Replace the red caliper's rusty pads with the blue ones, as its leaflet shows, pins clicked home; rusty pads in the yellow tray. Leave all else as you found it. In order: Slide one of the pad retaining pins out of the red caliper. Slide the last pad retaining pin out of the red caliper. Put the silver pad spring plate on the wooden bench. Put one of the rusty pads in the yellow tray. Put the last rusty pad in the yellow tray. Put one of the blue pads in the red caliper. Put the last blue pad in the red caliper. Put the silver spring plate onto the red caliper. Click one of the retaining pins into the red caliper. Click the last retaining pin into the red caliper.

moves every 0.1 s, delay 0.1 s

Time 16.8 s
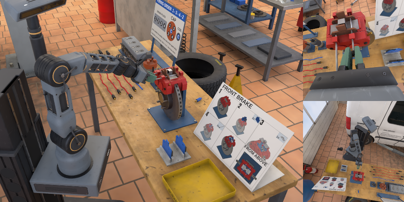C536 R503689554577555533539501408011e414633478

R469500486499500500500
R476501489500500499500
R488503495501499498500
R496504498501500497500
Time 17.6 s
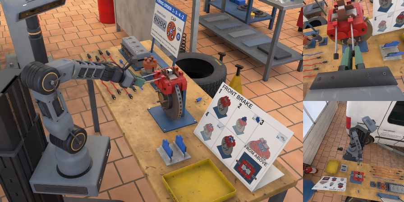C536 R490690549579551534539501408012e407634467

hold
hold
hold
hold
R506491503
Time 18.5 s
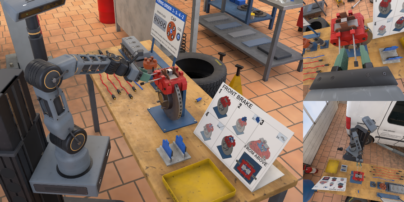C536 R498682553578552534539501408039e408634470

R537484522497500506500
R538489525497500506500
R539494527497499506500
R535500527498499506500
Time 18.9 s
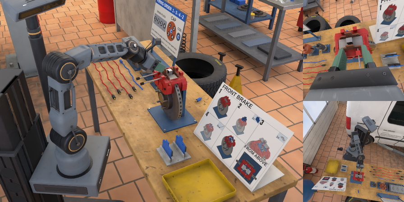C536 R515676563573561531539501408042e419633484

R528504524498500505500
R520504517
R512504510499500501500
hold
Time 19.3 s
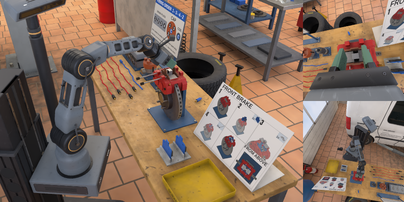C536 R527677571569566530539501408042e432637497

R501500501
hold
hold
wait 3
R500507500
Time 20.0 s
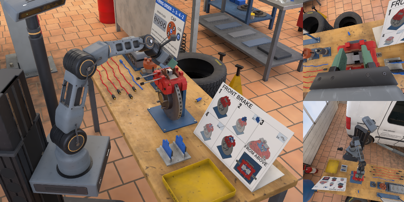C536 R528677572568567530539501408042e433638498

R500514500500500499500
R500516500
R500513500501500499500
R500507499
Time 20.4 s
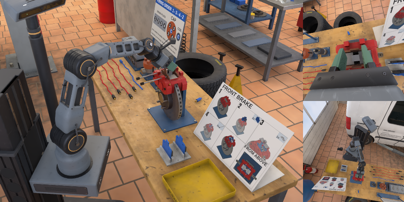C536 R528682572569566530539500408042e434638498

R500502499
hold
R500500500500500500460
R500500500500500500460
R500500500500500500460
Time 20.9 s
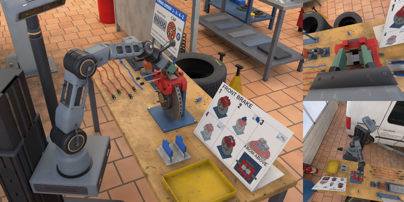C536 R528684572570565530539501408042e434638498

hold
R500500500500500500466
hold
hold
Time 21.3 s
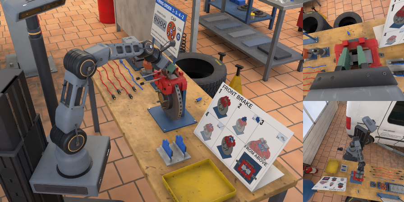C536 R528684572570565530539501408022e434638498

hold
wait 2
R500488500
R500475500
R499466500
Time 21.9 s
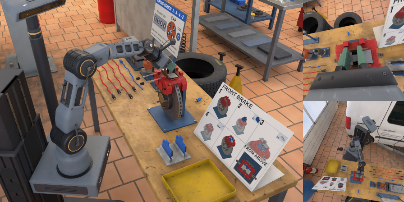C536 R528681572570565530539501408021e433638498

R497465500
R486472504
R473481509
R462496512499500500500
